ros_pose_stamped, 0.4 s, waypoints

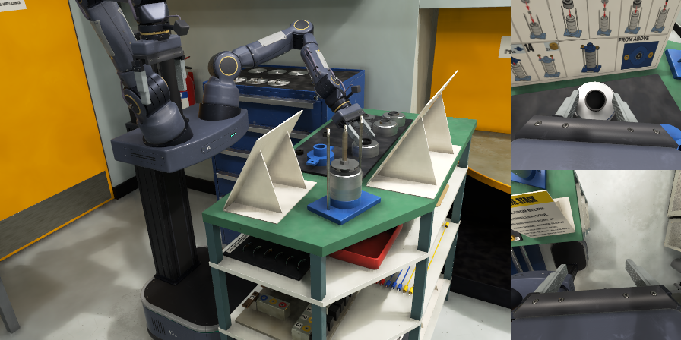R 344 -401 1217, 0 0 -100, 0 -100 0, 110. L 601 237 915, 71 -19 -68, -25 -97 1, 62. Base. Camera 1067 -1106 1453, -52 75 -42, 84 54 -7
right_pose: {position: {x: 0.3435, y: -0.4006, z: 1.2173}, orientation: {x: -1.000, y: 0.001, z: 0.001, w: 0.000}}
right_gripper: {position: 0.1100}
left_pose: {position: {x: 0.6011, y: 0.2371, z: 0.9153}, orientation: {x: 0.910, y: -0.115, z: 0.394, w: 0.053}}
left_gripper: {position: 0.0621}
base: {forward: 0.0000, left: 0.0000, turn_left: 0.000}

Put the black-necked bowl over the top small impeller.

right_pose: {position: {x: 0.3434, y: -0.4007, z: 1.2173}, orientation: {x: -1.000, y: 0.001, z: 0.000, w: 0.000}}
left_pose: {position: {x: 0.6012, y: 0.2369, z: 0.9152}, orientation: {x: 0.910, y: -0.115, z: 0.395, w: 0.053}}
left_gripper: {position: 0.0221}
base: {forward: 0.0000, left: -0.0001, turn_left: 0.000}
